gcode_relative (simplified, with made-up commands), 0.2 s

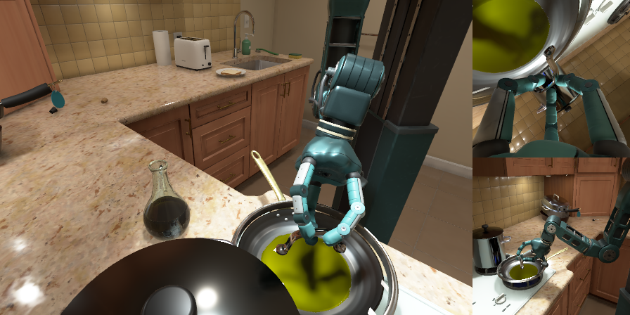R 250 444 133, 32 80 -52, -8 57 82, 20, tips 0 -20 151, 14 8 151, -15 9 152. Camera 381 701 415, -5 -86 -51, -100 6 0

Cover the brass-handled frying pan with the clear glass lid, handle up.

G91 G1 X0.0 Y0.0 Z0.0 A0.0 B0.0 C0.0 S29.0
M100 (thumb) 0.0 3.3 0.4
M100 (index) -2.1 -1.0 0.2
M100 (middle) 1.7 -1.4 0.4
